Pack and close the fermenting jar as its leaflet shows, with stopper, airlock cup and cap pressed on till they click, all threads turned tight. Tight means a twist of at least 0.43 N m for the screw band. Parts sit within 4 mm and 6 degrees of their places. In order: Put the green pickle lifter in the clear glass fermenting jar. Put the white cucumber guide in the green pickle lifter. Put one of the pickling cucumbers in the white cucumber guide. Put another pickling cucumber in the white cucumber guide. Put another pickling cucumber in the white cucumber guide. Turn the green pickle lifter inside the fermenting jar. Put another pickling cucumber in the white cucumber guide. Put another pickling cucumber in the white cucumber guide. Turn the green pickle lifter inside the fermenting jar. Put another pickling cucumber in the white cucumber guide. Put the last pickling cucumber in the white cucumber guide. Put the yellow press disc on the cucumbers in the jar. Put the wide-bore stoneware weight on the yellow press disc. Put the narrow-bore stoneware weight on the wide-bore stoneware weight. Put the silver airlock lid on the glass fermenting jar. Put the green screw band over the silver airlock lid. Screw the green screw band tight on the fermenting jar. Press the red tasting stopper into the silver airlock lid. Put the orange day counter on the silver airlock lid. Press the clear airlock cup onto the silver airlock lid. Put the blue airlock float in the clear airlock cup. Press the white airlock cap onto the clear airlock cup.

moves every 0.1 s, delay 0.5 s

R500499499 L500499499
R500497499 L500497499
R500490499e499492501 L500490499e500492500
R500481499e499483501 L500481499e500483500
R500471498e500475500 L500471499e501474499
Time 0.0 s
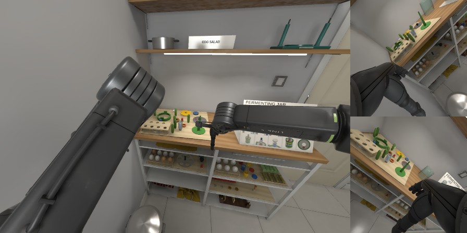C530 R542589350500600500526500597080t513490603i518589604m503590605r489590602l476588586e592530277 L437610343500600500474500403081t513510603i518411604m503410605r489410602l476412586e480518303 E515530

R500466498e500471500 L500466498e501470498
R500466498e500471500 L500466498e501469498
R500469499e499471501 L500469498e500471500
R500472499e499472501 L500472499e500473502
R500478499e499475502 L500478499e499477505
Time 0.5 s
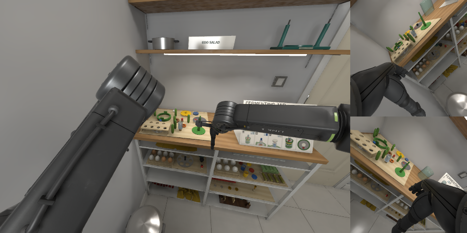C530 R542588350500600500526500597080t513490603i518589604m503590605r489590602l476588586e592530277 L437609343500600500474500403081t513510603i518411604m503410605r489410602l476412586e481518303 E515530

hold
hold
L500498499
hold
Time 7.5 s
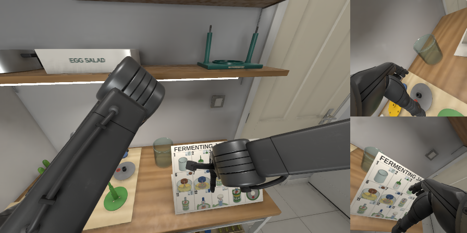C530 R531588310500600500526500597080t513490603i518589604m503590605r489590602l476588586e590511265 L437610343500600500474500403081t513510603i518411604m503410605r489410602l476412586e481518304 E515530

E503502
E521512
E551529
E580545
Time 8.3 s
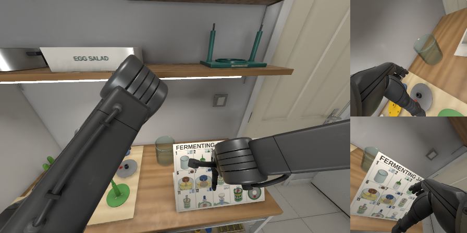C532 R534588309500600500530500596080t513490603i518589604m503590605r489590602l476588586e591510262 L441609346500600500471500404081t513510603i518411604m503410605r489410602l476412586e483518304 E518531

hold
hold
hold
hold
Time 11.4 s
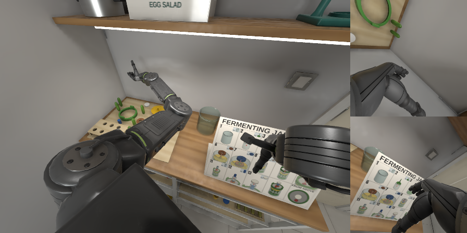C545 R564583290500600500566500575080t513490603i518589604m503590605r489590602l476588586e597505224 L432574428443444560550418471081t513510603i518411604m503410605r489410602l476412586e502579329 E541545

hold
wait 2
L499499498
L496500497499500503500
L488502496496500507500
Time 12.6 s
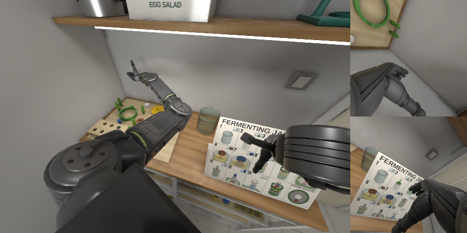C545 R564583290500600500566500575080t513490603i518589604m503590605r489590602l476588586e597505224 L431574427444444561551419472081t513510603i518411604m503410605r489410602l476412586e502580329 E541545

L460478480474505562500e433555479
L474470480473506571500e424552473
L493466480473507579500e416547466
L515466481474509586500e409538460
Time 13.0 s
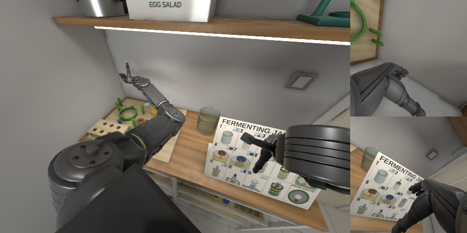C545 R564583290500600500566500575080t513490603i518589604m503590605r489590602l476588586e597505224 L421576425460441570570431482081t513510603i518411604m503410605r489410602l476412586e495589329 E541545

L538473480477512590500e405528455
L557485476480517589500e404518451
L572500469485523585500e407507449
L581515460488529577500e412497448
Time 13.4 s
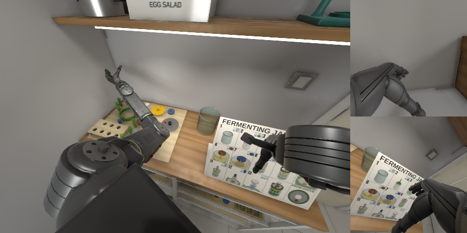C545 R564583290500600500566500575080t513490603i518589604m503590605r489590602l476588586e597505224 L408571420498450587598480491081t513510603i518411604m503410605r489410602l476412586e477605323 E541545

L584529450489534567500e419487449
L583539440489538558500e427480452
L579548431488541550500e435474456
L572552425487542543500e443469461
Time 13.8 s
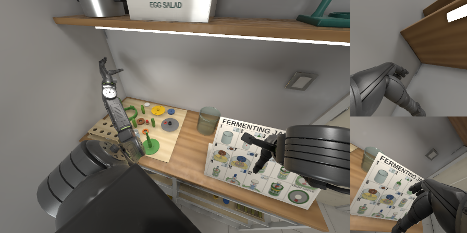C545 R564583291500600500566500575080t513490603i518589604m503590605r489590602l476588586e597506224 L417564415535493593576561476081t513510603i518411604m503410605r489410602l476412586e451616311 E541545

L563554421486541537500e450466467
L553551420486539532500e458466473
L542547423486536527500e465467478
L532540429487532521500e472470484
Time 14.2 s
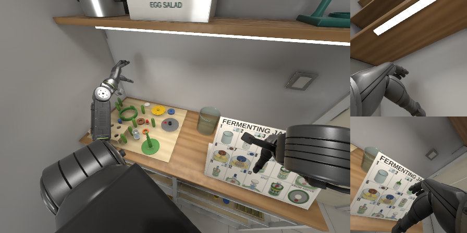C545 R564583291500600500566500575080t513490603i518589604m503590605r489590602l476588586e598506224 L445574400551544574495587452081t513510603i518411604m503410605r489410602l476412586e420613292 E541545

L523532439488527516500e478474488
L516523451491521511500e484479492
L510515466493514507500
L505508480496508504500
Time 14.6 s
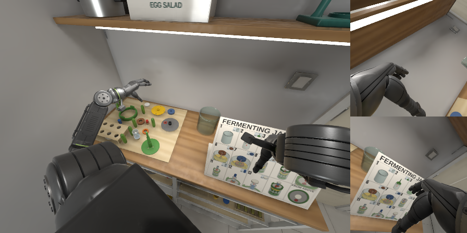C545 R564583291500600500566500575080t513490603i518589604m503590605r489590602l476588586e598506225 L464591376551574544443568454081t513510603i518411604m503410605r489410602l476412586e406603282 E541545

L502503490
hold
hold
hold
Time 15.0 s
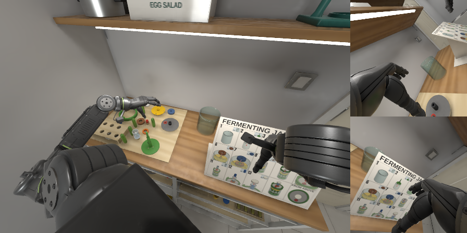C545 R564583291500600500566500575080t513490603i518589604m503590605r489590602l476588586e597506225 L472602357546586522421551466081t513510603i518411604m503410605r489410602l476412586e401596278 E541545

hold
R500498498
R500495498e500496500 L500500499e500496499
R500490499e500491500 Le501492498
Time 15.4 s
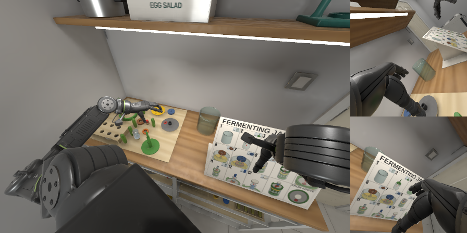C545 R564583291500600500566500575080t513490603i518589604m503590605r489590602l476588586e597506225 L472604354545588517418548469081t513510603i518411604m503410605r489410602l476412586e400595278 E541545

R500484499e500485501 Le502488496
R500480499e500480501 L500500498e503486495
R500476498e500476501 Le504484495
R500474498e500474501 Le505482495
R500473498e500473501 Le506482495
R500474498e500474501 L500499498e506482495
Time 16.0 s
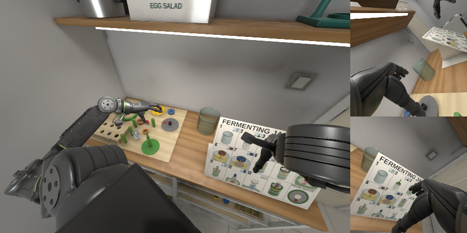C545 R564583291500600500566500575080t513490603i518589604m503590605r489590602l476588586e597506224 L472604354545588517418548469081t513510603i518411604m503410605r489410602l476412586e400595278 E541545

R501475498e500475501 Le505483496
R501478498e500478500 Le505485497
R500482499e500482500 Le504488498
R500487499e500488501 L500498498
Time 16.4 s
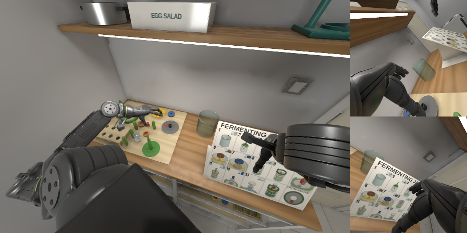C545 R564583291500600500566500575080t513490603i518589604m503590605r489590602l476588586e597505225 L472612354545588517418548469081t513510603i518411604m503410605r489410602l476412586e402597276 E541545

hold
L500498499
R500498498
hold
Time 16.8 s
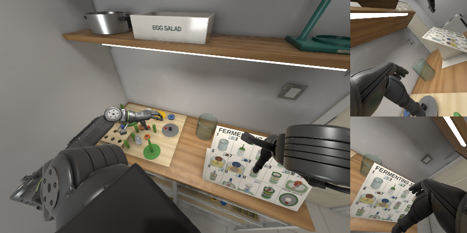C545 R564583291500600500566500575080t513490603i518589604m503590605r489590602l476588586e598506225 L473619354545588517418548469081t513510603i518411604m503410605r489410602l476412586e403600274 E541545

hold
hold
L498499498 B500500498
L495499498500499500500 B500499496
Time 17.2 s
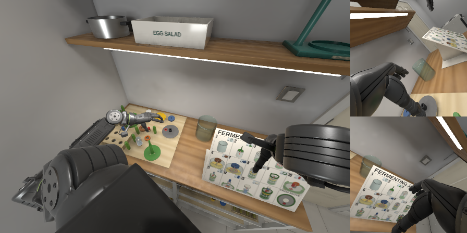C545 R564583291500600500566500575080t513490603i518589604m503590605r489590602l476588586e598506225 L472622354545588517418548469081t513510603i518411604m503410605r489410602l476412586e403601274 E541545

L491499498 B501498493
L487499497500498500500 B501497490
L483499497500497500500 B501497487
L479499496500496500500 B501497485
L475499496500496500500 B502496483
L472499496500495500500 B502495481
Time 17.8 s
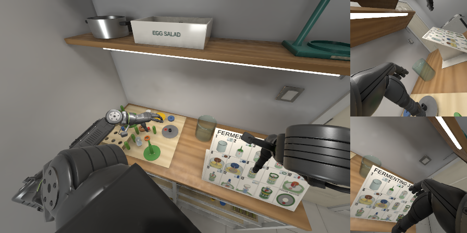C545 R564583291500600500566500575080t513490603i518589604m503590605r489590602l476588586e598506224 L472622354545588517418548469081t513510603i518411604m503410605r489410602l476412586e404601273 E541545

L470500495500495501500 B502495479
L468499494500494501500 B502495477
L466499493500494500500 B502494476
L464499493500494500500 B502494476
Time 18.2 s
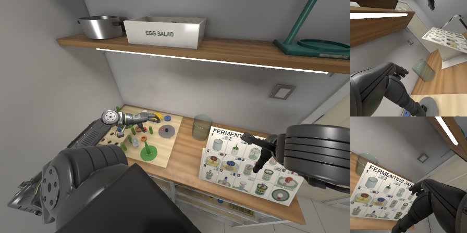C545 R564583291500600500566500575080t513490603i518589604m503590605r489590602l476588586e598506224 L466622353545588519419548466081t513510603i518411604m503410605r489410602l476412586e404601270 E541545

L463499492500494500500 B502494476
L463499492500493500500 B502494476
L464500491500493500500 B502494476
L465499490500494500500e499495483 B502495477
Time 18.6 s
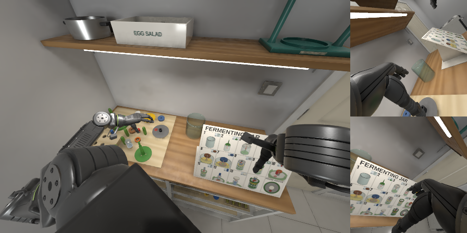C545 R564583291500600500566500575080t513490603i518589604m503590605r489590602l476588586e598506224 L457622352543588521421548462081t513510603i518411604m503410605r489410602l476412586e404601264 E541545

L467499490500494501500 B502495478
L469499490500495501500 B501495479
L471500491500495500500 B501495481
L474499491500495500500 B501496483
